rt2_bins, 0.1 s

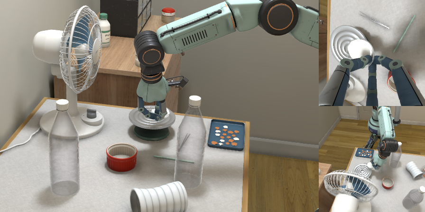R 464 416 856, 11 -30 -95, -33 89 -32, 0, tips 0 -8 146, 5 5 146, -6 5 144. Camera -472 1468 1596, 59 -67 -45, -73 -68 5

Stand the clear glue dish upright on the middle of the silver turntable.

0 136 121 126 128 128 143 225 128 128 128 128 128 128 128 128 128
